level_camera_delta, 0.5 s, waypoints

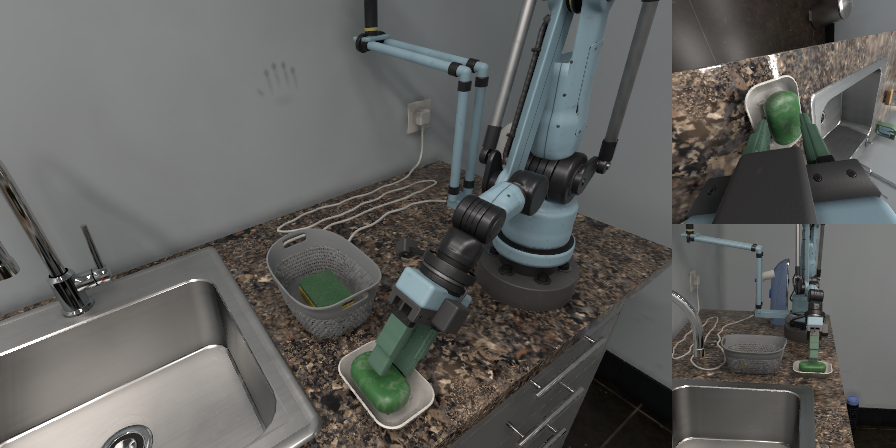R 45 411 320, -53 79 -33, -67 -62 -41, 44. Camera 461, -4 52 85, 100 7 0

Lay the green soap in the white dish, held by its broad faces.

R517451510500500499540
